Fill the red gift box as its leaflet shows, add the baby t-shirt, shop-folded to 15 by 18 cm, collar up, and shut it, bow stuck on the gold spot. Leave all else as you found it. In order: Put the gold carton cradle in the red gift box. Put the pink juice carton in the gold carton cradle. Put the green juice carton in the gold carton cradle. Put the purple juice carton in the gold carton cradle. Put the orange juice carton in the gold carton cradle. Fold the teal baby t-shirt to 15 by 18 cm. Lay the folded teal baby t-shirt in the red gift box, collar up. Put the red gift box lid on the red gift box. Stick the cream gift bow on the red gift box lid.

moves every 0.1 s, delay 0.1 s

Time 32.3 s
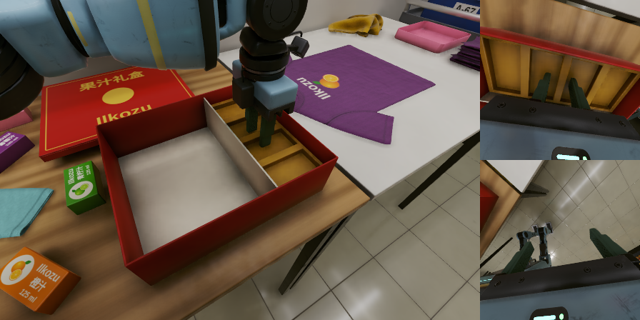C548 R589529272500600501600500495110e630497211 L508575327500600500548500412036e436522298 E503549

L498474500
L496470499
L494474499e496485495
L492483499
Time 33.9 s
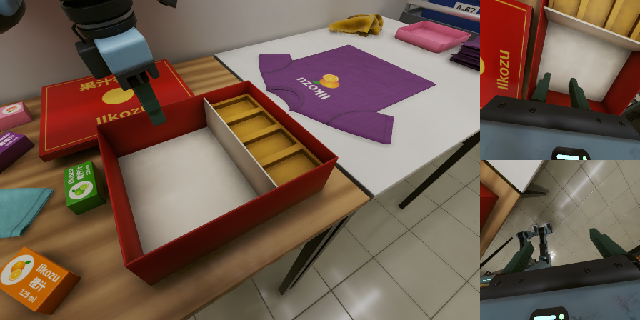C548 R589529272500600501600500495110e630497211 L461558322509599506554500416036e392518284 E503549

L458500497501499498500
L459501497501499498503
L460501497501499498500
L459501496502499498504
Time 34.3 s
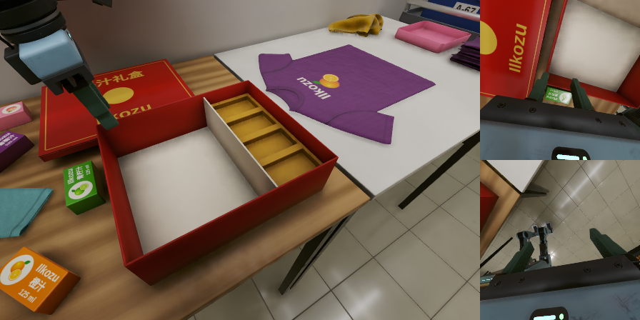C548 R589529272500600501600500495110e630497210 L441558321513599508556500417044e374524271 E503549

L458502495502499498500e475510472
L458503495501499498504e477509471
L458503496501500498500e479510471
L458504496502499498504e482510472
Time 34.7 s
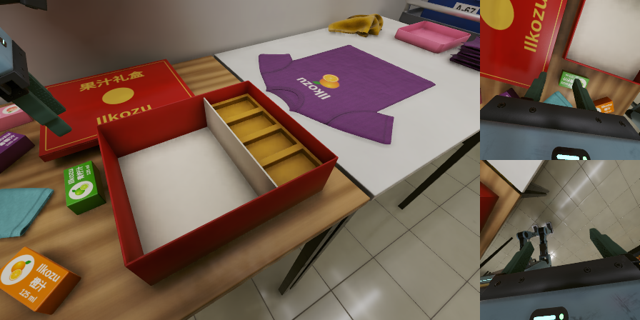C548 R589529272500600501600500495110e630497211 L423559319516598511557500418052e364528259 E503549

L459504497502499498500
L459504498502499498504
L460504499501499498500
L461505500501499498504
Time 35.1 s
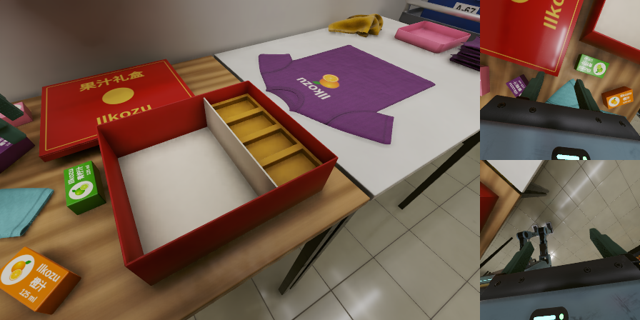C548 R589529272500600501600500495110e630497211 L405561318519597514558500419060e358533247 E503549

L462505502502499498500
L464505504502499498504
L465505507502499498500
L467505509502499498500
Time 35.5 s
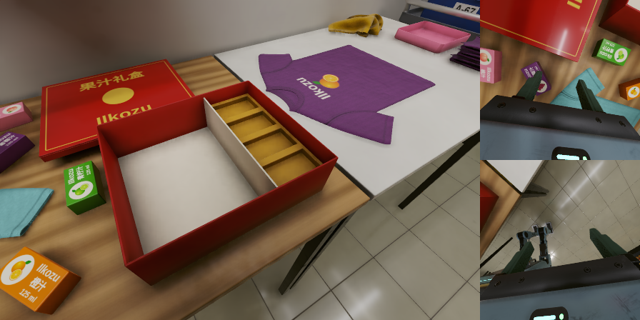C548 R589529272500600501600500495110e630497211 L389563320523596517559500419068e355536241 E503549

L467506512
L466507516
L465509520500499500500
L465510523e506496515
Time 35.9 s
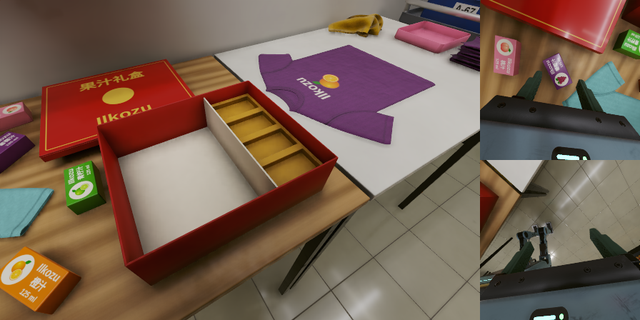C548 R589529272500600501600500495110e630497211 L376566325524596517560500420068e355537242 E503549

L468510526e509493520
L472509527e510496524
L478508527e513496527
L484507528
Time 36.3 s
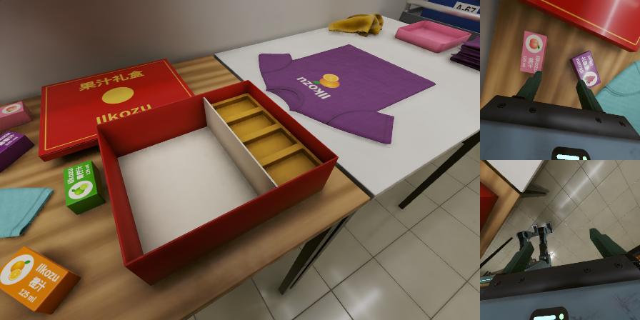C548 R589529272500600501600500495110e630497211 L362570338524595517560499420068e360534254 E503549

L489505528501499501500
L493505527
L497504522
L500503516
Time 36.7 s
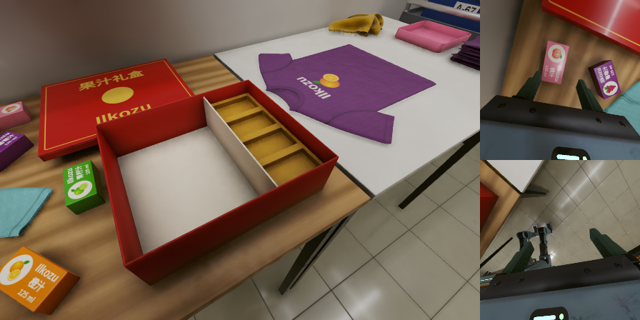C548 R589528272500600501600500495110e630497210 L358572349524595518561500420068e368533266 E503549

L500502508
L500500503
hold
hold
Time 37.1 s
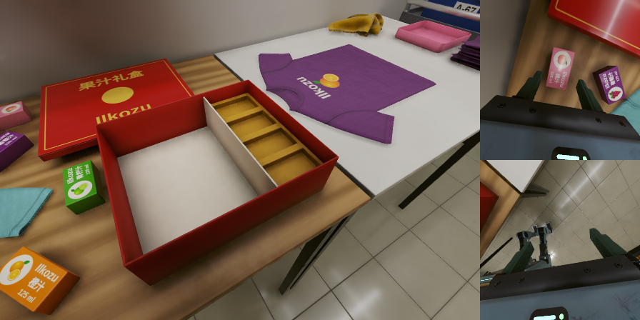C548 R589528272500600501600500495110e630497210 L359573351524596518561500420068e370533269 E503549

L502506502
L503511503500500500497
L504513504
L505513505500500500497
